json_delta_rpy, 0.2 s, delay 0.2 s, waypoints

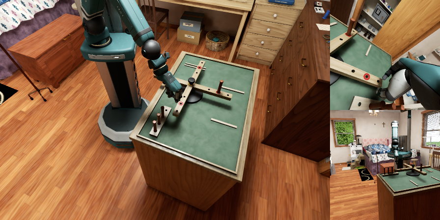R 458 425 146, 2 -1 -100, 69 73 1, 16, tips 15 25 124, 16 69 125, 6 43 74. Base. Camera 1004 405 767, -61 -2 -79, -2 100 -1

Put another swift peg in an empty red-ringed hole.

{"arm": {"position": {"x": 21.0, "y": -49.6, "z": -40.0}, "rotation": {"roll": -0.1, "pitch": 0.2, "yaw": -5.0}, "grip": 0.18, "thumb": {"thumb_x": 0.2, "thumb_y": 0.1, "thumb_z": 0.0}, "index": {"index_x": -0.1, "index_y": 0.2, "index_z": 0.0}, "middle": {"middle_x": 0.0, "middle_y": 0.1, "middle_z": 0.2}}, "base": {"forward": 0.6, "left": 0.0, "turn_left": 0.0}}
